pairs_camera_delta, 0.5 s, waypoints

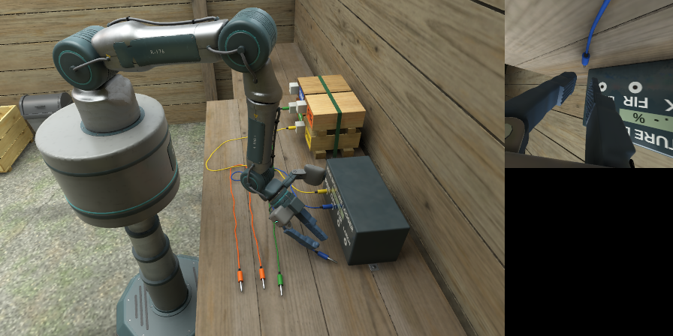R 192 196 913, 72 70 -2, 62 -62 48, 22. Camera 810, -4 -76 -65

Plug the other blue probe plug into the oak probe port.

position x=+12 y=+40 z=+22 rotation rx=-0.3 ry=-0.8 rz=-1.0
